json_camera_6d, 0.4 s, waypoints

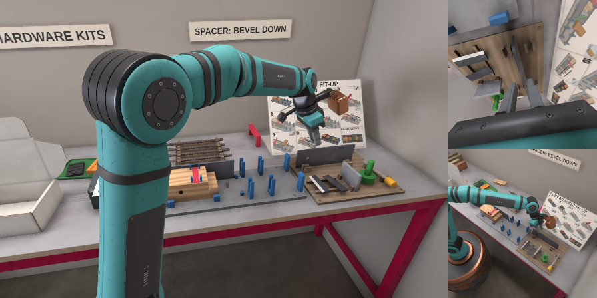R 323 -32 865, 40 76 51, -18 -48 86, 22. Camera 510, -2 -87 -49
{"arm": {"position": [0.323, -0.032, 0.865], "rotation": [-0.898, 0.436, 0.058, -0.177, -0.480, 0.859], "gripper": 0.022}}

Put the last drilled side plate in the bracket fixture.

{"arm": {"position": [0.388, -0.022, 0.885], "rotation": [-0.898, 0.438, 0.050, -0.185, -0.478, 0.858], "gripper": 0.022}}
